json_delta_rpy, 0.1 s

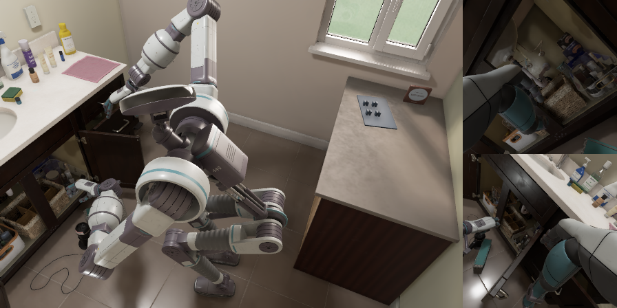R 618 -424 677, -1 0 -100, 97 24 -1, 119, tips 21 -14 152, 30 130 154, 6 130 155. L 799 -113 327, 55 16 -82, -83 19 -53, 33, tips 21 -31 153, 30 -85 155, 6 -85 155. Base. Camera -102 851 1758, 7 -71 -70, -98 -16 6

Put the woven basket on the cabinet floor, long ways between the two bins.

{"done": true}
